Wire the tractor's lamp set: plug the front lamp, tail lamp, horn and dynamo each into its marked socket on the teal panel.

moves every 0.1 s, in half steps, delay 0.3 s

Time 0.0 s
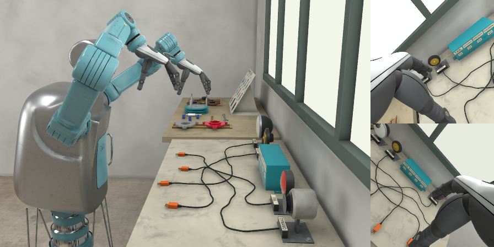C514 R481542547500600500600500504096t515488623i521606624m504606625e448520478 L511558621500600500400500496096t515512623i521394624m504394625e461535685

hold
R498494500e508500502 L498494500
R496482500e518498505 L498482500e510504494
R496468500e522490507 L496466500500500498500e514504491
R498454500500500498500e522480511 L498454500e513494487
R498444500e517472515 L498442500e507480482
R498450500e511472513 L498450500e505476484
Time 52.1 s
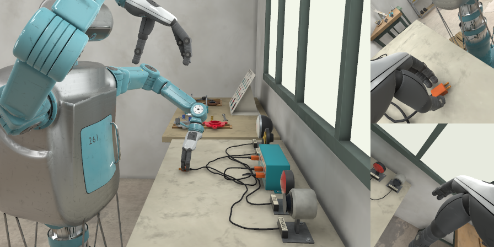C514 R490513456500600500597500477096t515488623i521606624m504606625e449504402 L502628592486599503515500599030t515475624i521431625m504430625e461545642

Lt500500501i500502501m500503501
Lt500505502i500502501m500503501
Lt500503501i500505500m500505500
Li500506500m500505500
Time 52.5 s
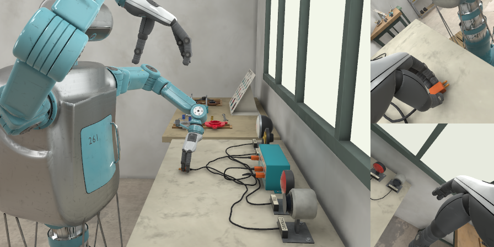C514 R490513456500600500597500477096t515488623i521606624m504606625e449504402 L502629592486599503515499599020t515469623i521435624m504433624e462545642

Li500506500m500505500
Li500506500m500505500
Li500506500m500505500
Li500501500m500505500
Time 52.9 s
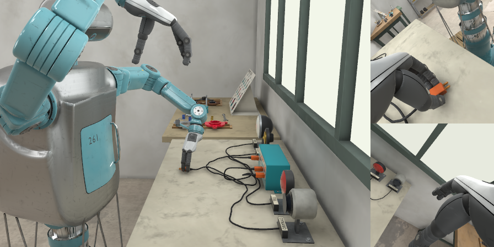C514 R490513456500600500597500477096t515488623i521606624m504606625e449504402 L502629592486599503515500599021t515474625i521438626m504437625e462545642

Lt500496499i500502499m500501500
Lt501486497i499507497m500502498
L500502500t502479494i499512495m501504497
Lt502475493i499515494m501507497
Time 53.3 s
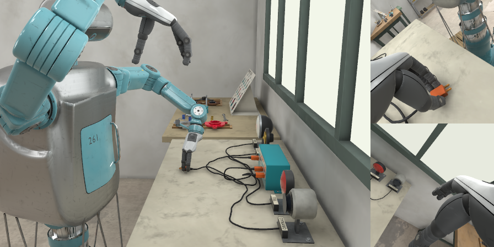C514 R490513456500600500597500477096t515488623i521606624m504606625e449504402 L502629592486599503515500599018t515476625i521443626m504442626e462545642

hold
Li499515494m500507497
hold
Li498516494
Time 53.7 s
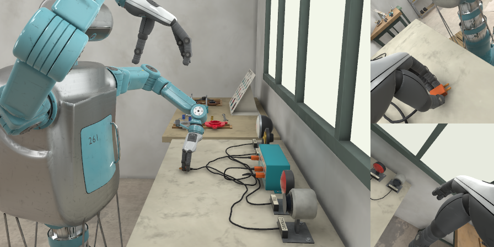C514 R490513456500600500597500477096t515488623i521606624m504606625e449504402 L502629592486599503515499599015t515473624i521444625m504442625e462545642

hold
L502490500
L508476498
L518464499500480500500
L528460497500448500500
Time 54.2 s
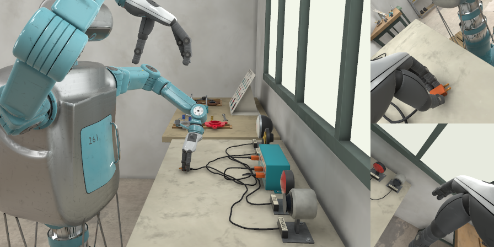C514 R490513456500600500597500477096t515488623i521606624m504606625e449504402 L502629592486599503515499599015t515472625i520443626m504442625e462545642

L538462498500420500500
L546466496500406500500
Re502500500 L548472496500406500500e453496512
L544480494498414498500
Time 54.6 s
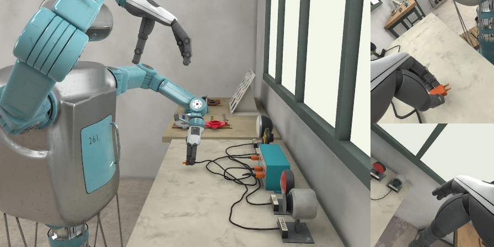C514 R490513456500600500597500477096t515488623i521606624m504606625e449504402 L507621592486599500490499600015t515472625i520443626m504442625e458544643

L538484494498422498500
L532490493500428500500
L532490493500432500500
L530490493500432500500
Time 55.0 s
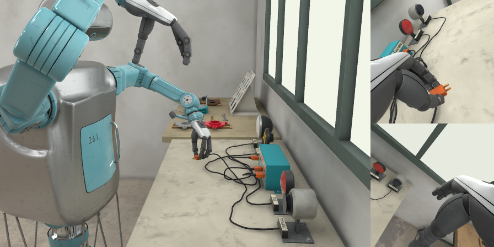C514 R490513456500600500597500477096t515488623i521606624m504606625e450504402 L516616590490599491432500573015t514472625i520443626m504442625e449542646

L530492493500430500500
L532492493500426498500
L534492494500424498500
L536492492500414498500
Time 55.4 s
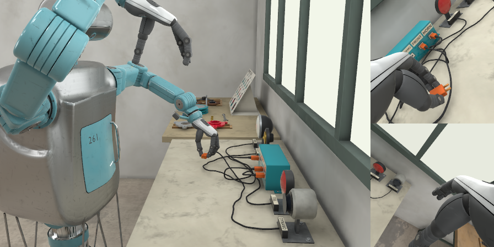C514 R490513456500600500597500477096t515488623i521606624m504606625e450504402 L523614589494599487405499532015t514472625i520443626m504442625e449542646

L539492488500402498500
L541496488500394498500e619508445
L541498486500392498500e628506426
L539500488502394500500e618508417
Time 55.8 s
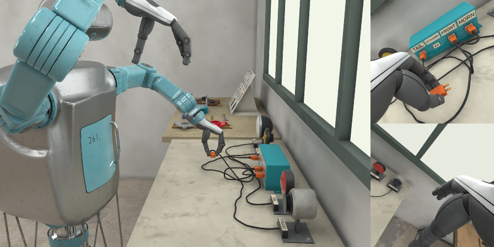C514 R490513456500600500597500477096t515488623i521606624m504606625e450504402 L529613587501599487401499483015t514472625i520443626m504442625e459543643

L533504487502398500500e604512409
L529510487502410500500
L525514489500424500500
L520514493500448500500
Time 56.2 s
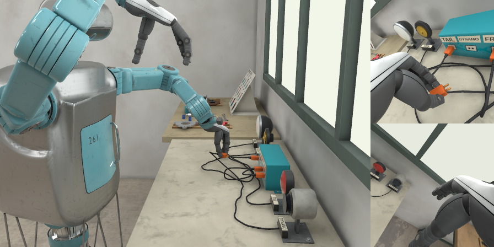C514 R490513456500600500597500477096t515488623i521606624m504606625e450504402 L539612585512599493448500414015t514472625i520443626m504442625e483544630

L516512497500470500500
L510508498500486500500
hold
hold
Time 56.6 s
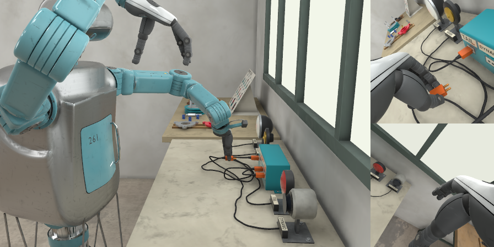C514 R490513456500600500597500477096t515488623i521606624m504606625e450504402 L544615583514599500494501400015t514472625i520443626m504442625e496548616

hold
L514504499
L530510497502502498500
L546514494
L556512493502502496500
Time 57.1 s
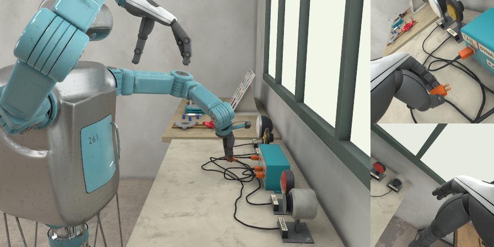C514 R490513456500600500597500477096t515488623i521606624m504606625e450504402 L545615583514599500498500400015t514472625i520443626m504442625e497549613

L560508493e520500463
L558506495500502496500e520498463
L548502494
L534500496
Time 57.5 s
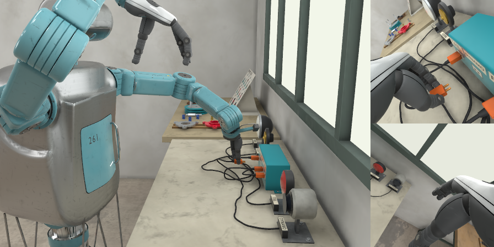C514 R490513456500600500597500477096t515488623i521606624m504606625e450504402 L552618582515599501497502400015t514472625i520443626m504442625e500551608

L526500497
L520500499
L516500499
L514500499
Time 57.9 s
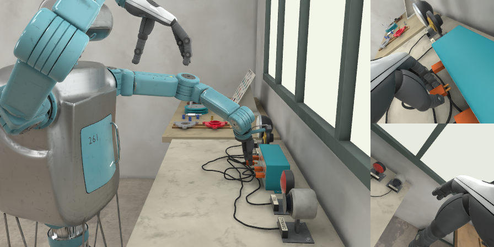C514 R490513456500600500597500477096t515488623i521606624m504606625e450504402 L563619581517599501496502400015t514472625i520443626m504442625e504550601

hold
L506498498500500498500
hold
hold
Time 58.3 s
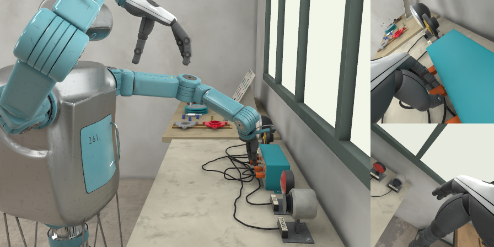C514 R490513456500600500597500477096t515488623i521606624m504606625e450504402 L568619581516599501496502400015t514472624i520443626m504442625e505551599

L504498496t505472489i500520490m500509496
L506498494500498498500t508456477i499531482m501515492
L508500492500494498500t510447466i499538475m501519490
L510500492500492500500
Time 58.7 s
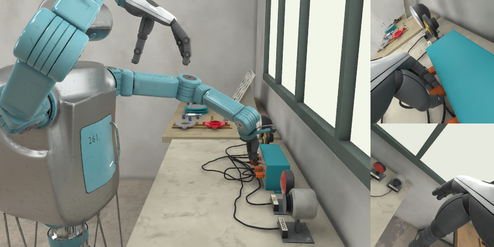C514 R490513456500600500597500477096t515488623i521606624m504606625e450504402 L568619581517599502496502400015t513472624i520443626m504442625e505551598

L514498491498494500500t511447466i497539475m500521489
L514498491498494498500m499523487
L516498491498494496500
L519498489498494496500
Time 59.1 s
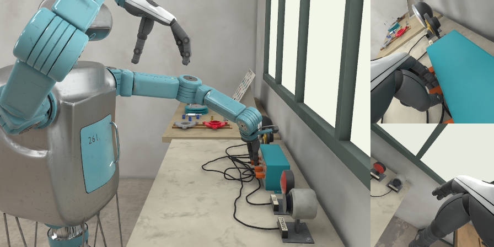C514 R490513457500600500597500477096t515488623i521606624m504606625e450504402 L568619581516599503501503400013t513470624i521443626m506441626e506552596

L521498489498494498500t512447465m501522488
L523500489498496498500
L525500487498496496500
L525500485498496496500
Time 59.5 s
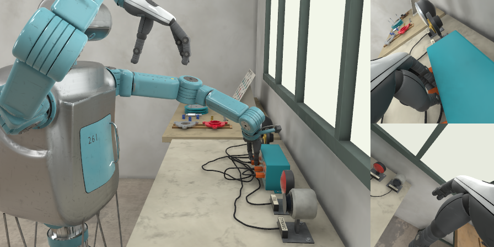C514 R489513457500600500597500477096t515488623i521606624m504606625e450504402 L569619581516599504506503400013t510470624i521443626m504440626e506552593

hold
Lt519451468
hold
hold
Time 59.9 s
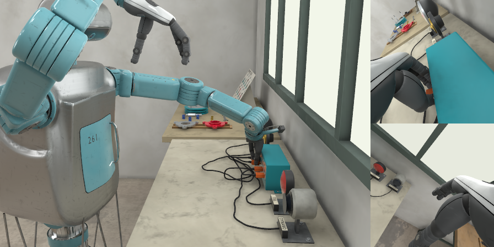C514 R489513457500600500597500477096t515488623i521606624m504606625e450504402 L571619581515599505511503401011t503467622i522444626m506439626e507553590

L513498487
L509500488498508498500
L505500488498510498500
L503498488t515459479i497530483m499519491
L503500488496506498500t504485496i499511496m499507498
Lt499500500i499500500m500499500
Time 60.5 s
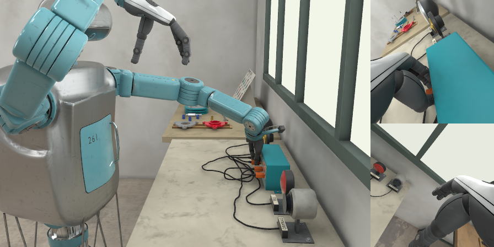C514 R490513457500600500597500477096t515488623i521606624m504606625e450504402 L571619581516599505510504401011t504467622i522444626m506439627e507553590

L503500488498504500500t499501500i500499500
Lt499502499i500500499m501499499
L502500494t500502499i500501499m500499499
Lt502505500i500497499m500497499
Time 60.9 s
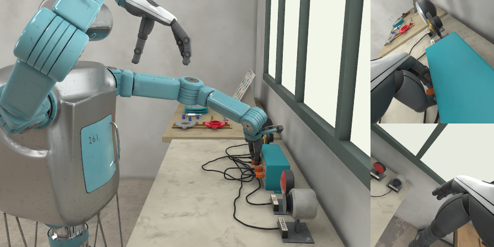C514 R490513457500600500597500477096t515488623i521606624m504606625e450504402 L571619580517598504507503400014t504468622i522441627m506437627e507553592

Lt506508502i499491498m499493498
Lt508506502i499491498m499493498
Lt508503502i499492498m498497499
L500500502500502500500i500498500m498501500
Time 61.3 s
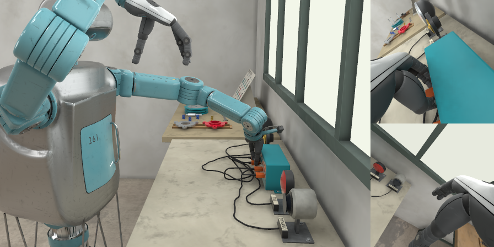C514 R490513456500600500597500477096t515488623i521606624m504606625e450504402 L571619579517599503506502400020t504471622i522437626m506434627e507553592

L494500502498510502500t503500501i500501501
L490500504498518504500i500503501m500502500
L490500504498520504500t501499500
L490500504498518504500
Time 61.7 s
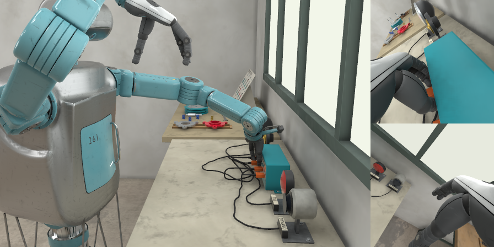C514 R490513456500600500597500477096t515488623i521606624m504606625e450504402 L571619579517599503506502400033t513476624i521428624m504429625e507552592

hold
Lt501500500
L500500500500500500500
hold
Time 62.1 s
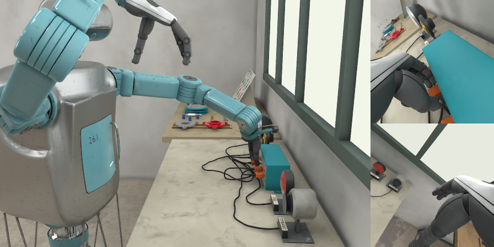C514 R490513456500600500597500477096t515488623i521606624m504606625e450504402 L569619580514599500493501400031t514476624i521431625m504430625e505552598

Lt500498500i500502500m500502500
Lt500495500i500504500m500504500
Lm500504500
Lt500496500i500504500m500504500
Lt500496500i500504500m500504500
Lt500496500i500504500m500505500
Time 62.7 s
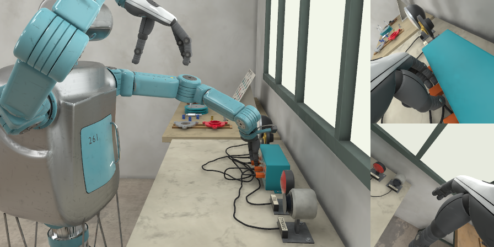C514 R490513456500600500597500477096t515488623i521606624m504606625e450504402 L568619580514599499491500400027t515474624i521433625m504432625e505551598

Lt500496500i501500500m500502500
Lt500496499i500502499
Lt501488496i500508497m500503498
Lt502481493i499513496m500507497
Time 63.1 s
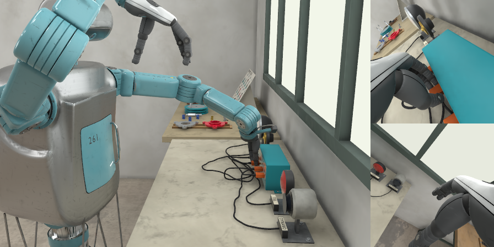C514 R490513456500600500597500477096t515488623i521606624m504606625e450504402 L568619580514599499491500400018t515469625i521436625m504437625e505551598

Lt502480493i499514496m500507497
Lt502480493m500508497
hold
hold
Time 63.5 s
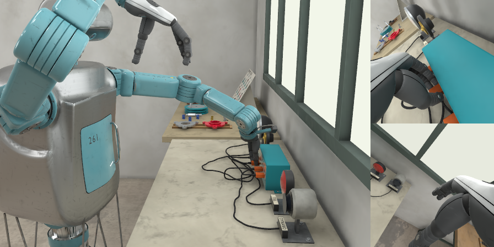C514 R490513456500600500597500477096t515488623i521606624m504606625e450504402 L568619580514599499491500400016t515468624i521437625m504437625e505551598

Lt504466484i499523490m501512495
L502500498500498500500t508452469i499534482m501518491
L504500498500496500500t508450465i500535480m501519490
L506500496500492500500t509449465i500536479m501520490
L510500496500492500500
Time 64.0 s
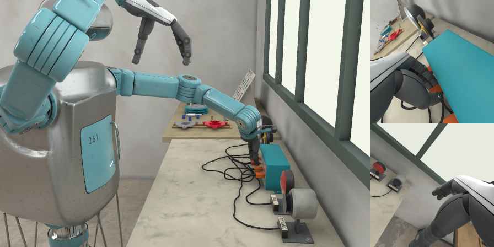C514 R490513456500600500597500477096t515488623i521606624m504606625e450504402 L569619580514599499491500400014t515467624i519438625m504438625e505551598

L514502495498492498500
L516502493498494498500i497535480m495521489
L516500491498494498500
L519500489500494498500m494523488
